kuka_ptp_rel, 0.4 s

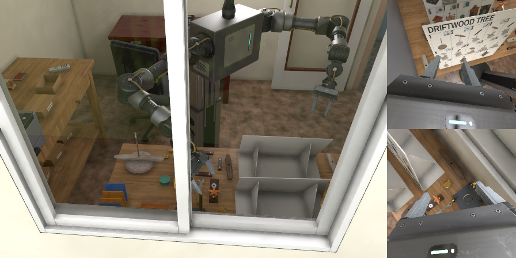R joints 53 87 -71 104 -43 -2 -93, 467 -551 264, 47 17 -87, 28 -96 -4, 110. L joints 90 38 -99 103 -49 4 -99, 563 130 325, 16 -52 -84, -96 -28 0, 52. Torso joints 916. Base. Camera 1137 -1215 1323, -57 51 -64, 67 74 -1

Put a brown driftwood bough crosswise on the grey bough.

R: PTP_REL {A1 18.25, A2 -10.21, A3 -15.57, A4 -7.32, A5 -7.34, A6 2.90, A7 -8.88}
L: PTP_REL {A1 0.17, A2 0.01, A3 0.06, A4 0.13, A5 -0.13, A6 0.05, A7 0.18}
SET_torso({t1 -1.5})
